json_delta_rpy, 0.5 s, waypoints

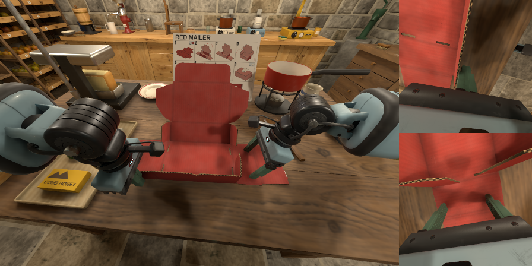R 455 -168 17, 2 35 -94, 100 -6 0, 89. L 375 163 42, 4 -3 -100, -100 7 -5, 0. Base. Head 0 46. Camera 219 -2 391, 70 0 -72, 0 -100 0

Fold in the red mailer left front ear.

{"right": {"position": {"x": 1.4, "y": 0.7, "z": -13.8}, "rotation": {"roll": -0.7, "pitch": 0.4, "yaw": -0.1}, "grip": 0.82}, "left": {"position": {"x": 75.0, "y": -15.1, "z": -16.5}, "rotation": {"roll": -11.1, "pitch": -2.2, "yaw": -0.2}}, "base": {"forward": 0.2, "left": 0.0, "turn_left": 0.0}, "head": {"pan": 0.1, "tilt": 0.1}}
